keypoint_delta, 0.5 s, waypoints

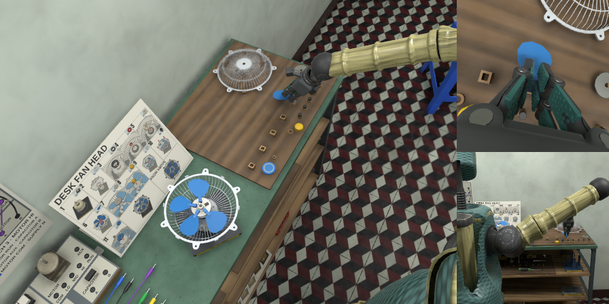R 109 1129 921, -42 87 27, 53 -1 85, 9. Base. Camera 1201, -9 85 52, 99 11 0

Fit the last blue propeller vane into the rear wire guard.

R405456378554506551559504522 B500500500
